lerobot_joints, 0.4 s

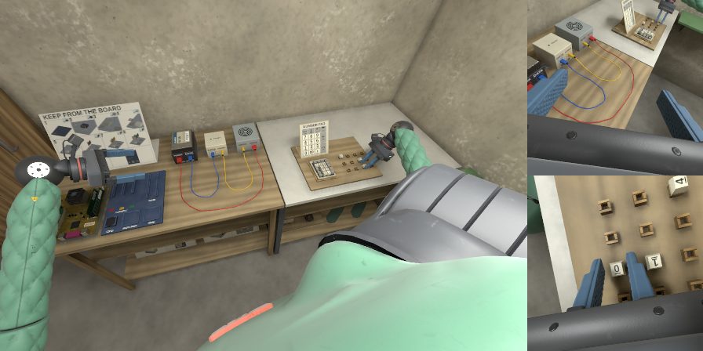R joints -13 42 41 72 67 -100 73, 412 -888 48, 18 45 -88, 92 -38 0, 28. L joints 29 21 -25 105 -94 77 -49, 732 0 337, -1 -91 -42, -100 2 -1, 110. Torso joints 946. Base. Camera 122 -52 840, 51 -38 -77, -59 -81 0
{"right_j1.pos": -12.6, "right_j2.pos": 42.2, "right_j3.pos": 40.8, "right_j4.pos": 71.6, "right_j5.pos": 67.3, "right_j6.pos": -100.3, "right_j7.pos": 73.2, "right_grip.pos": 25, "left_j1.pos": 28.5, "left_j2.pos": 21.4, "left_j3.pos": -25.3, "left_j4.pos": 105.4, "left_j5.pos": -93.8, "left_j6.pos": 77.1, "left_j7.pos": -48.9, "left_grip.pos": 100, "t1.pos": 945.6, "forward.pos": 0.0, "left.pos": 0.0, "turn_left.pos": 0.0}

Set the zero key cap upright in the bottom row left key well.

{"right_j1.pos": -12.4, "right_j2.pos": 42.2, "right_j3.pos": 40.6, "right_j4.pos": 71.4, "right_j5.pos": 67.2, "right_j6.pos": -100.1, "right_j7.pos": 73.0, "right_grip.pos": 7, "left_j1.pos": 28.5, "left_j2.pos": 21.4, "left_j3.pos": -25.3, "left_j4.pos": 105.3, "left_j5.pos": -93.7, "left_j6.pos": 77.1, "left_j7.pos": -49.0, "left_grip.pos": 100, "t1.pos": 945.7, "forward.pos": 0.0, "left.pos": 0.0, "turn_left.pos": 0.0}
